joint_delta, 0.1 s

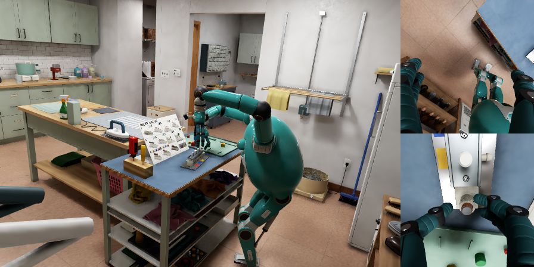R joints 101 59 -71 113 91 -91 88, 451 -133 907, 1 -4 -100, 98 -20 2, 34, tips 0 -29 144, 12 17 147, -12 26 145. L joints 22 136 7 90 -45 95 -58, 398 425 1156, 0 0 -100, 35 -94 1, 126, tips 0 75 145, 12 -74 147, -12 -74 147. Torso joints 425. Base. Camera 197 1747 1597, 14 -95 -29, -98 -16 7

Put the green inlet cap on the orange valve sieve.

R500500500500500500500497t500506502i500500500m500504502
